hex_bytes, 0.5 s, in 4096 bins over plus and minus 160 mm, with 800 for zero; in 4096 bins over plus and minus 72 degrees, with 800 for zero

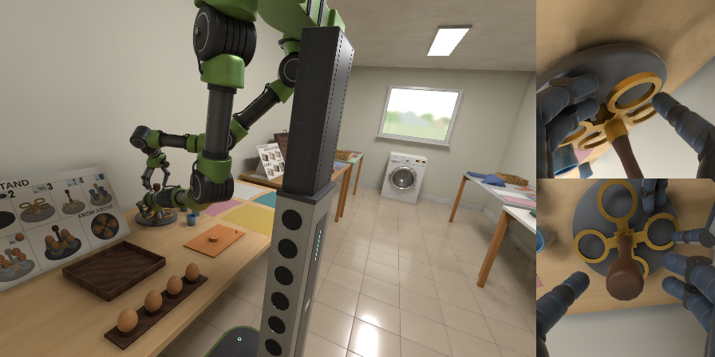R -473 391 1122, 0 100 0, -49 0 -87, 63, tips 0 -41 145, 12 39 146, -12 39 146. L -479 509 1052, -41 76 50, -89 -46 -2, 46, tips 0 32 146, 12 -32 146, -12 -30 147. Base. Camera 1381, 3 26 97, 99 -11 0

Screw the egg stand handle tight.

7FC7C06C47FB80262881180080080080080080080080080080080080080080080090F80080080080080480D800800800800800800
